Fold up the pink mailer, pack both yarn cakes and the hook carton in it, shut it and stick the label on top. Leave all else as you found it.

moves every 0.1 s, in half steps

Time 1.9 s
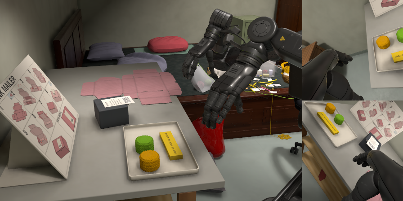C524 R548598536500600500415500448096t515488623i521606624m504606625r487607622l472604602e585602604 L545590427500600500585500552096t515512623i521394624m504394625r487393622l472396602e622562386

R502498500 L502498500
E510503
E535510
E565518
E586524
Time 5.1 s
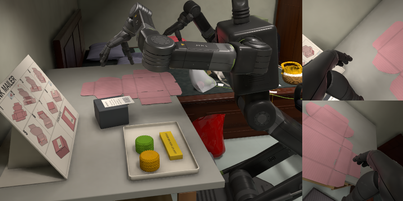C524 R526598648500600499400500504096t515488623i521606624m504606625r487607622l472604602e594602683 L463590559500600499600500497096t515512623i521394624m504394625r487393622l472396602e506562481

hold
hold
hold
hold
hold
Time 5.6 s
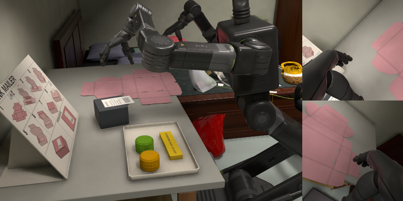C524 R526598648500600500400500504096t515488623i521606624m504606625r487607622l472604602e594602684 L464590559500600500600500496096t515512623i521394624m504394625r487393622l472396602e505562482

hold
hold
hold
L503496497
R504484499e497496497 L504484499e500514510
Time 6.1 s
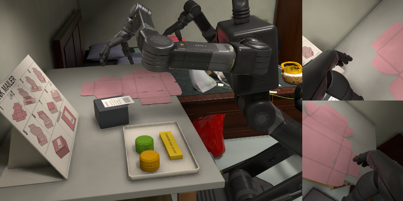C524 R526598648500600500400500504096t515488623i521606624m504606625r487607622l472604602e594602684 L464590559500600500600500496096t515512623i521394624m504394625r487393622l472396602e505562482

R504466499500500502500e495482495 L504464499500500502500e503520520
R504448499e497464497 L504446499e509514529
R503444497e500452498 L503444497e511506530
R501446498e502448500 L501448498e514502532
R500456498e503456497 L500462498e516504531
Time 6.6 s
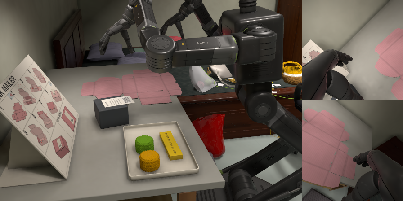C524 R526586648499600500400499504096t515488623i521606624m504606625r487607622l472604602e594593684 L464577559499600500600501496096t515512623i521394624m504394625r487393622l472396602e507565488

R498474499500500498500e503474495 L500478498500500498500e514516532
Re501492494 L500494498e508524527
Le503520514
L500500498
hold
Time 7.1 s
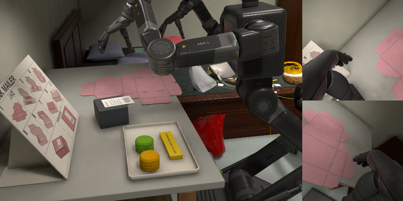C524 R526584648500600499400501504096t515488623i521606624m504606625r487607622l472604602e594589683 L463576559500600500600500496096t515512623i521394624m504394625r487393622l472396602e509568493

R501496498
hold
Ri499500500m500495500r500499500
Ri497500500m500471496r500482501l500495503
Ri495500500m501447477r501452490l503467506
Rm502449460r502438461l507440489
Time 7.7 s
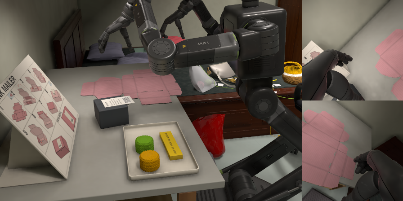C524 R526584648500600500400500504080t515488623i517605624m505562611r488569617l474581609e594589683 L463576559500600500600500496096t515512623i521394624m504394625r487393622l472396602e509568493

Ri497500500m502470456r502458450l507444459
Rr501484463l502473455
Rm500499490r501498482l501496474
Rm500500497l500501493
Rr500500495l501500495
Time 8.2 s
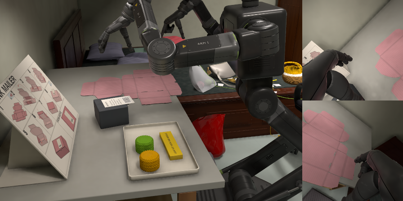C524 R526584648500600500400500504072t515488623i515605624m506544575r490539568l479539563e594589683 L463576559500600500600500496096t515512623i521394624m504394625r487393622l472396602e509568493

Rr500500498e491510496
Rr500501499l500500498e481520490
Re474526488
R488502495t500504501i500491501 L507504504500506500500t500496501i500504501m500504500r500505500l500503502
R455516490500502498500t500510501i500486501e481488505 L518522523500522500500t500490501i500510501m500510500r500510500l500507504e502498489
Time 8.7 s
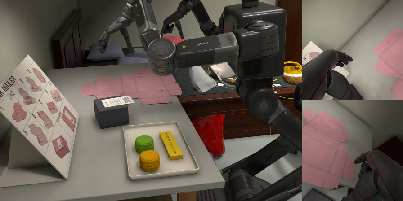C524 R524585648500600499400500504066t515490624i515599625m506544574r490540567l478539560e590593682 L464577560500600500600500494096t515509624i521397625m504396625r488397622l472397603e509569493

R421524488499502496500t500511501i500485496l501500499e477460514 L530536540500536500500t500491502i500505501m500504500r500506500l500505502e501492479
R405530488497502495500t500511500i500487489e469446518 L534544547500540500500t500499500r500501500l500501500e500486475
R403532488497502495500t500510495i501487484e460450514 L534546547502542500500t500499500i500502500m500503500r500502500l500501501e500494484
R405532488497504497500t500512487i500496492e445472501 L534546547502542500500t500487501i500508501m500505500r500503500e502510493
R404532486497504497500t500512484i500497494e426502485 L536546547502542500500t499500500i500500499m500501500r500501500e503524503
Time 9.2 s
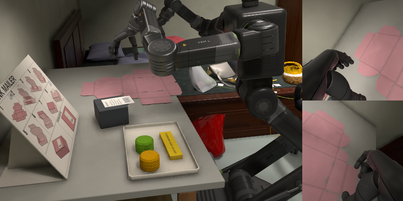C524 R504592646506600497400506506038t516508619i516579611m506544574r490540566l479539559e581582685 L471587570500600500593500463082t515501625i521405626m504403625r488403622l472403606e509568489

R404532486497502497500t500508493i500498497r500500499 L536546547500542500500t500499500i500499500m500501500r500501500
R402534484497502497500t500507503i502490495m500500498r500500498l500501499 L536546549500542500500t500505499
R402532484497502497500t500499500i500500499m500499500r500499500l500501500 L536544549502542500500
R404532486497504497500t500499495r500500501l500500501 L536544549502542500500
R406530485497504497500m500500501r500500501 L536544547502542501500
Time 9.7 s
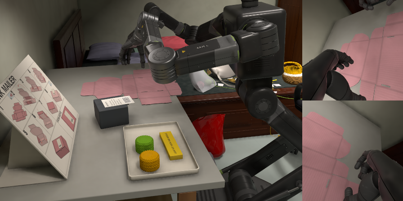C524 R478602643511599494401511508029t516516609i516577607m506543574r490540566l479539560e560589675 L481600584500600500571500430083t515502625i521404626m504404625r488403622l472403606e510575492

R404532486499502496500t500500496 L536544547500542502500
R404532486499502496500 L536546547500542500500
R402532486497502497500 L534544549500542500500
R402532486497504497500 L534546547502542500500
R404532486497502497500e430494430 L534544547502542500500
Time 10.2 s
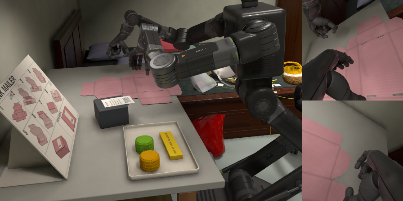C524 R454610641515598492402516510030t516516607i516578608m506544574r490540566l479539560e542590662 L489612596500600500541500409083t515502625i521404626m504404625r488403622l472403606e511582498

R404532484499502496500 L536546547502542500500
R406532485499502496500 L533548544500538500500
R410530486500504498500 L526560533500530500500
R417532487498504499500 L518566523500520502500
R436546489498502499500 L511558510
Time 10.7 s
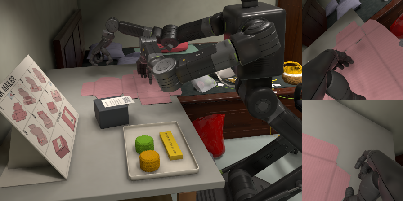C524 R432619638519598489403520511030t516516607i516578608m506544574r490540566l479539560e524582643 L495627605500600499517500401083t515502625i521404626m504404625r488403622l472403606e514588506

R455556490 L505540503e507516502
R478544495 L501532498502500500500
R493518496 L501528498
L501518498500500500500
hold
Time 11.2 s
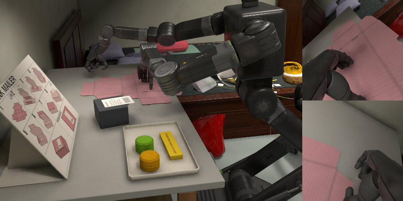C524 R427626637519598489403520511030t516516607i516578608m506544574r490540566l479539560e519577635 L495632606499600501516501401083t515503624i521404626m504405625r488403622l472403606e516591506

hold
hold
hold
Li500500499m500498501
hold
R503494497 Lt500498500
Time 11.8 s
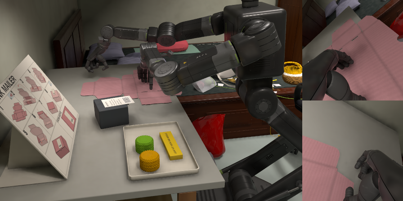C524 R427626637519598489403520511030t516516607i516578608m506544574r490540566l479539560e519577635 L495632606499600501516501401083t515503624i521404625m504405624r488403622l472403606e516591506

Lm500497502
hold
hold
R508518498500500502500
R514540497501500504500
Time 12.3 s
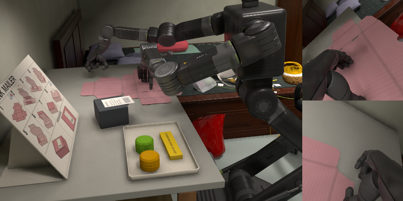C524 R428626637518598489403520511030t516516607i516578608m506544574r490540566l479539560e520579636 L495632606499600502516502401083t515503624i521404625m504405625r488403622l472403606e516592506

R519556495501500506500 Lm500496501
R518550496499500506500 Lt501498501
R513532495499500504500
Lt501497501
R508500500
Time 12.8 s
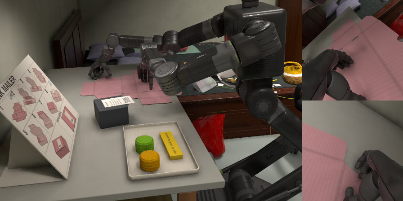C524 R431636636515598489402516512030t516516607i516578607m506544574r490540566l479539560e525589639 L495632606499600501516502401083t515503625i521404625m504405625r488403622l472403606e516592506

R515500501 Lm500495501
R519500502 Lt500497500
R519500502
R515492503
R509484502
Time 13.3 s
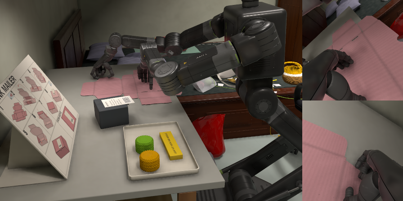C524 R434636637514598489402516511031t516516607i516580608m506544574r490540566l479539560e528592643 L495632606499600501516502401083t515503624i521404625m504405625r488403622l472403606e516592506

R504480501 Lm499495501
R504474499500500502500i500496500
R508460500504498509500
R513448503506494517500i501495499
R520442506509490522500i501494499
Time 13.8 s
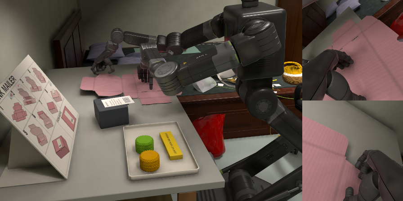C524 R435628637509599492401510510031t516516607i515581609m506544574r490540566l479539560e531593647 L495632606499600502516502401083t515502624i521404625m504404625r488403622l472403606e516592506

R528442506510488524500i501494498e543512551 Lm499494501
R539440507510482526500i501493498 Lm499495500
R547438509510476524500
R554436510506474517500i501492498
R556436509502474508500i501491498
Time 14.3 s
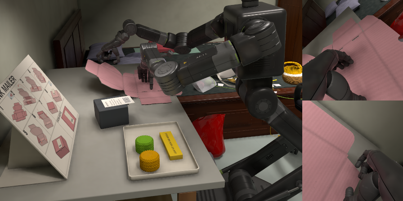C524 R443614640489599500401489495032t516516607i515582608m506544574r490540566l479539560e543595660 L495632606499600501516501401084t515503624i521404625m504402625r488403622l472403606e516591506

R564438509498478500500i502490497 Lt500497501m499497501
R564442511500482498500i500499500 Lm499498501
R545462508i499504501
R516484508500494498500 Lm499499501
R489500531i499503501
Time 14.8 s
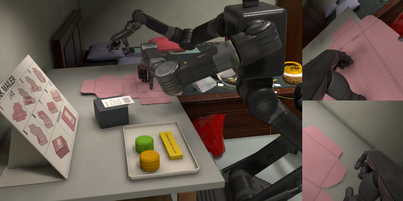C524 R454603642490599498402490482029t516516607i516576607m506544574r490540566l479539560e550592667 L495632606499600501516501401084t515502625i521404625m504402625r488403622l472403606e516591506

R471508560 Lm499500501
R464510581i500501500
R465510578
R477504549 Lt499498500m499501501
R492500518
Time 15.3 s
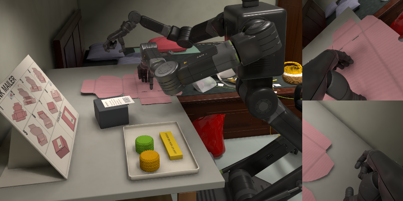C524 R448606658490600497402490482030t516516607i516578607m506544574r490540566l479539560e547589667 L495632606499600501516501401084t515502625i521404625m504402625r488403622l472403606e516591506

hold
Lt499497500m499501501
hold
R491510488501506494500 Lm499502501
R472532468498514484500
